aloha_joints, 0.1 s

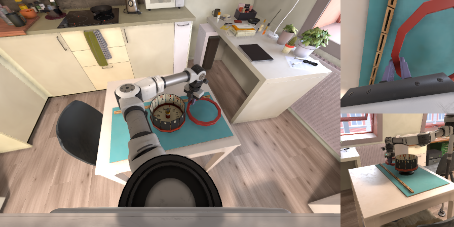R joints -31 83 96 89 97 84 -16, 778 -137 806, 0 0 -100, -69 -72 0, 16. Torso joints 639. Base. Head 0 54. Camera 243 0 1421, 59 0 -81, 0 -100 0
[-0.535, 1.454, 1.682, 1.557, 1.690, 1.459, -0.275, 0.15, 0.639, 0.000, 0.000, 0.000, 0.000, 0.945]

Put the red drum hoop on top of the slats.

[-0.542, 1.527, 1.618, 1.582, 1.616, 1.524, -0.281, 0.00, 0.639, 0.000, 0.000, 0.000, 0.000, 0.946]
